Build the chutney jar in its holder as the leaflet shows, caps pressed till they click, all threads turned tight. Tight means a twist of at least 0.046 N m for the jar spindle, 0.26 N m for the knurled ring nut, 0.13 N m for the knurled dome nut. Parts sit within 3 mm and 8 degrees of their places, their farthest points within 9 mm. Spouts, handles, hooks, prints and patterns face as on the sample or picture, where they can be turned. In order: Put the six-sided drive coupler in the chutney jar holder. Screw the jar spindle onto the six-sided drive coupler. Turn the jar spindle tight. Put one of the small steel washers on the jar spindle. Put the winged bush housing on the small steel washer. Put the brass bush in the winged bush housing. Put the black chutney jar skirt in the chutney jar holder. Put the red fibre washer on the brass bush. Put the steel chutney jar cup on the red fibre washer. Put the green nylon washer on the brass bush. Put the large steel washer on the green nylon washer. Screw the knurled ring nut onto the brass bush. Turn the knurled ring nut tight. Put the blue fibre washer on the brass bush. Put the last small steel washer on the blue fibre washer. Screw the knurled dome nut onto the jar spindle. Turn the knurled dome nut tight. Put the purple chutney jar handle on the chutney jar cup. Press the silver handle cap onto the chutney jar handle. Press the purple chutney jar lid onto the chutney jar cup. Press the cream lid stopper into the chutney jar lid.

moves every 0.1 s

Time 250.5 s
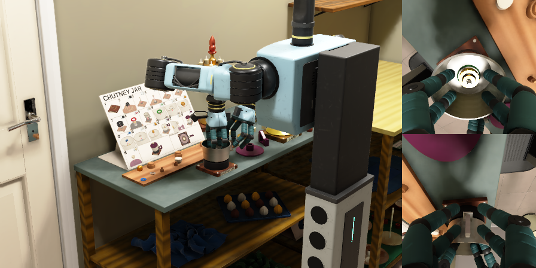C522 R531704747467590471567500425024t518480631i519520631m481520631r481480631e622651785 L515702734500600501478499598040t519528631i519472631m481473631r481528631e474621674

R498499502500496500500 L499505499499496500500t501520499i500473498r500525499
R496499504500491500500 L499505499499491500500t501521499m500469497
R493500507500487500500 L499505499500487501500i500472498m500469497r500526499
R492500507500486500500 L499505499500485501500t501522500m500468497
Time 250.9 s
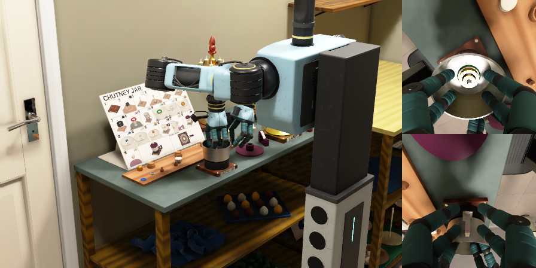C522 R530704748469590468572500431024t518480631i519520631m481520631r481480631e621651786 L515702734500600501472499596041t518529630i519471631m481471631r481528631e474621674

R492500506500488500500 L499506499500487500500i500472498r500526499
R495500504500492500500 L499508498499490500500t501520500r500525499
Lt500508500i500491500m500490500r500508500
Lt500496500i500507499m500507499r500493499
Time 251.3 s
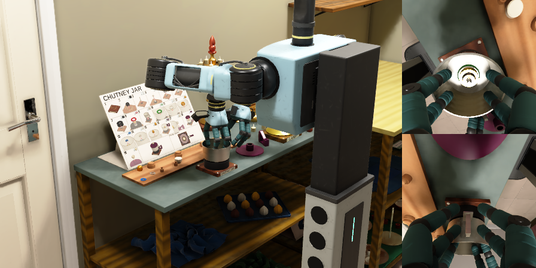C522 R529704750473590465579500439024t518480631i519520631m481520631r481480631e618651786 L515701734500600500462499592047t518531631i519468631m481468631r481531631e474621674

Lt500490498i500516497m500516497r500484496
Lt500488498i500519496m500519496r500481496
Lt500493499i500511498m500512498r500489498
Lt500509503i500489503m500490503r500511503
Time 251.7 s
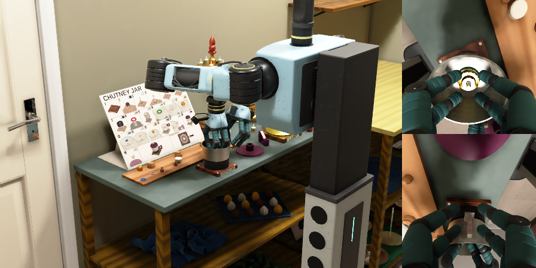C522 R528704750473590465579500439024t518480631i519520631m481520631r481480631e618651786 L514704734499600500460500592020t518520629i519484628m481484628r481515628e474622674

Lt500513503
R501499498 L501499498t500514502
Lt501512501i500491501m500491501r500507501
R501500499 Lt501511501i500490501m500489501r500507501
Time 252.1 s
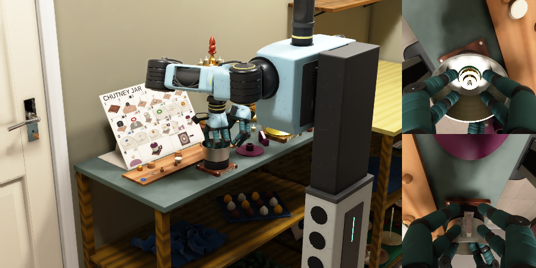C522 R529704750473590465579500439024t518480631i519520631m481520631r481480631e618651786 L515703734499600500460500592035t518527631i519476630m481477630r481526631e474622674

Lt501511501i500489501m500488501
Li500488501m500486501r500507500
Lt501512500i500486501m500485501r500508500
Li500485501m500483501r500509500
Lt500513500i500484501m500481501
Li500483500m500480500r500511500
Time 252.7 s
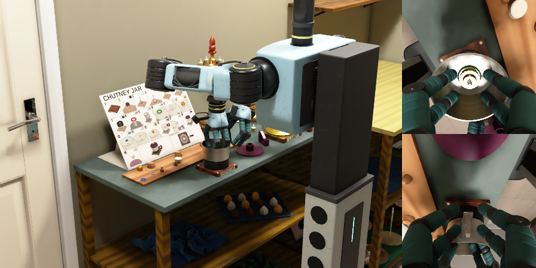C522 R529704750473590465579500439024t518480631i519520631m481520631r481480631e618651786 L515703734499600500460500592038t519528631i519475631m481476630r481527630e474622674

Lt500513500i500483500m500480500
Lt501513500i500483500m500480500r500512501
Lt501514500m500479500
Li500482501m500479501r500513502
R499499499501499500500 L500505498m500478501
Lt501515501i500481501m500477501r500514502
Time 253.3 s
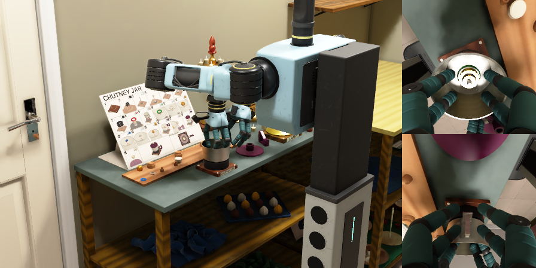C522 R529704750473590465579500439024t518480631i519520631m481520631r481480631e618651786 L515702734499600501460499592040t518528631i519473630m481474630r481527630e474622674

R498500500500498500500 L500506498500499500500m500476501r500515501
R498500501500497500500 L500506498500498500500t501516501i500480501r500516501
R498500501500496500500 L500506498500495500500m500475500
R497499501500495500500 L499506498500493500500t501517500i500479500m500474500r500517501
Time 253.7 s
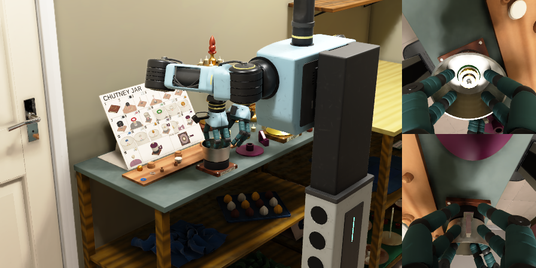C522 R528704750474590465581501442024t518480631i519520631m481520631r481480631e617651786 L515702734499600501459499591040t518528631i519472631m481473630r481527631e474622674

R498500501500496500500 L499506498500492500500i500479500m500473500r500518501
R498500501500497500500 L499506498500493500500i500478500
Lt502518500m500472499r500519500
L499506498500496500500i500477500m500471499r500520500
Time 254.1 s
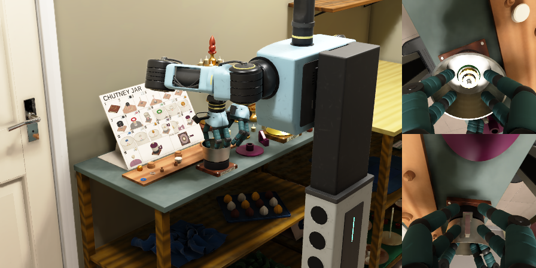C522 R528704751475590463583501445024t518480631i519520631m481520631r481480631e616651786 L515702734499600501454499589040t518528631i519472631m481473631r481527631e474622674

Lt502519500r500521500
Lm500470499
Lt502520500i500476500m500469499r500522500
Lr500523500
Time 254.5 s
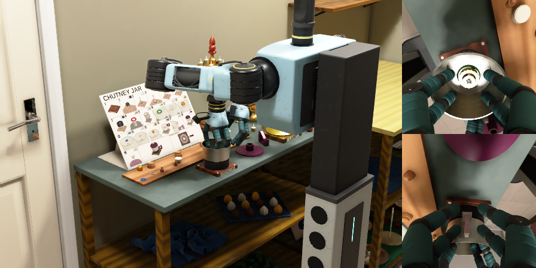C522 R528704751475590463583501445024t518480631i519520631m481520631r481480631e616651786 L515702734499600501452499588040t518528631i519472631m481473631r481527631e474622674

Lt502521500i500475499m500468498r500524500
Lm500467498
R498500500 Lt502522500i500474499m500466498r500525500
Lr500526500
Li500473499m500465497r500527499
Lt502523500m500464497
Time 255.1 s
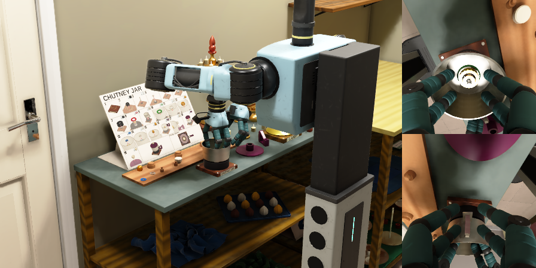C522 R527704751475590463583501445024t518480631i519520631m481520631r481480631e616651786 L515702734499600501452499588040t518528631i519472631m481473631r481527631e474622674

Lr500528499
Li500472499m500463497
Lt502524499m500462496r500529498
Lt501498502i500500502m500497503r500500502
Lt500490501i500509501m500508501r500491501
Lt500488500i500512500m500511500r500489500
L500504498t500485499i500514499m500514499r500486499
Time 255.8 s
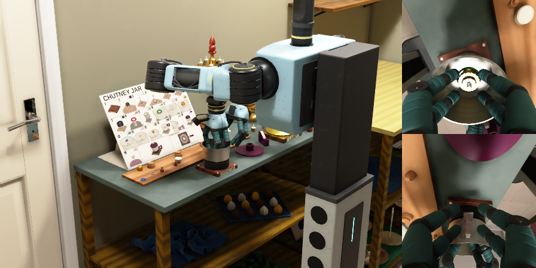C522 R527704751475590463583500445024t518480631i519520631m481520631r481480631e616651786 L514704734500600500452500588022t519519632i519480632m481480632r481519632e474623674

Lt500493498i500508498m500509498r500492498
L501498498500500500500t500483493i500525489m500525489r500476489
L501499499t500497499i500504499m500504499r500497499
Lt500490496i500515493m500514493r500486493
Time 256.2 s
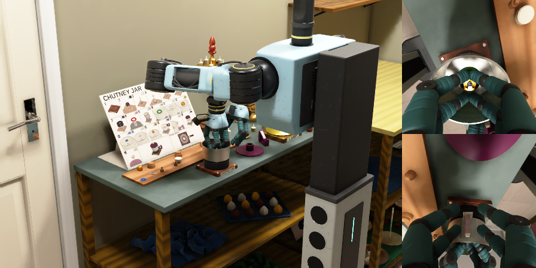C522 R527704751475590463583501445024t518480631i519520631m481520631r481480631e616651786 L515704734499600500452500588000t519508629i519493628m481493628r481507628e474623674

Lt500503502i500497502m500498502r500503502
Lt500494497i500511495m500512495r500489495
Lt500504502i500495503m500495503r500505503
Lt500500501i500500501m500500501r500500501
L500499499t500503502i500496502m500497502r500504502
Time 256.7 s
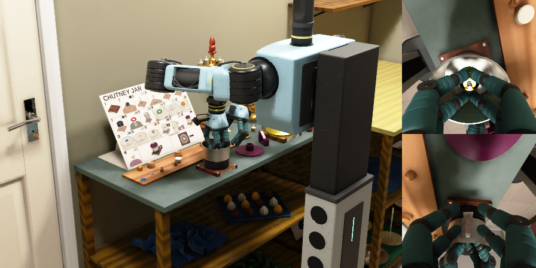C522 R527704751475590463583500445024t518480631i519520631m481520631r481480631e616651786 L515704734500600500452500588000t519509630i519493629m481493630r481508630e474623674

Li500496502m500497501r500502502
L500498499m500497501
Li500498501r500501501
hold
